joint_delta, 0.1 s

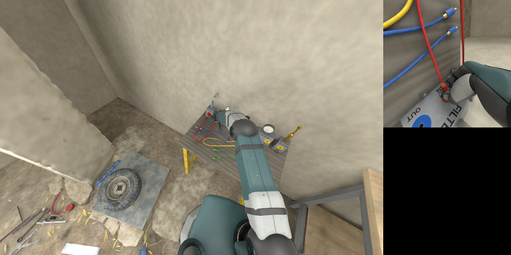R joints -29 72 61 7 -77, 730 331 47, 63 -32 -71, 9 93 -35, 2, tips 15 36 123, 16 60 125, 7 45 63. Torso joints 671. Base. Camera 6 207 856, 55 28 -79, 45 -89 0

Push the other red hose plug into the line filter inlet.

R500504486512500498t503524490i505475489m500500500 B500500500
